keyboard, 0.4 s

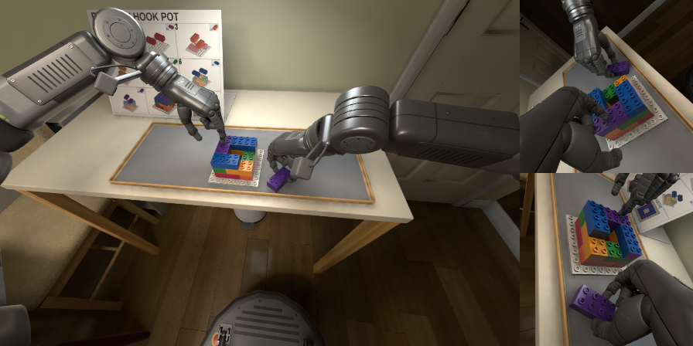R 48 352 266, 0 100 0, -73 0 69, 17, tips 15 24 124, 15 68 126, 6 43 74, -10 40 66, -21 40 59. L -133 292 336, 1 100 -1, -99 2 14, 28, tips 14 -20 124, 15 -81 127, 6 -44 74, -10 -40 66, -22 -39 59. Base. Head 6 39. Camera 1200, -2 80 61, 100 3 0

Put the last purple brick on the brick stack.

R> r1 s1 x17 thumb 1 10 -3 index 2 -9 -4 middle 0 0 -3 ring 0 0 -3 little 0 0 -1 L> a30 r39 s2 q5 x3 index 0 6 -2
